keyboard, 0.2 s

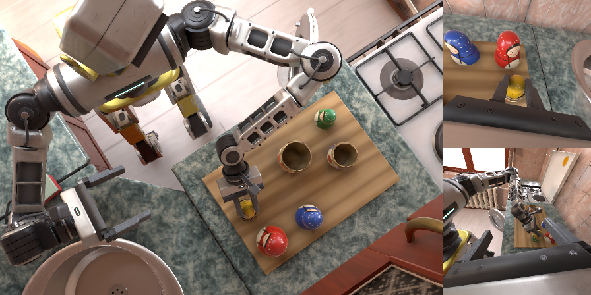R -187 715 5, 82 37 44, 56 -33 -76, 110. L 70 968 -39, 26 66 -71, -94 0 -34, 32. Base. Camera 1065, 0 99 14, 100 0 0

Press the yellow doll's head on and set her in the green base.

L> r1 z32
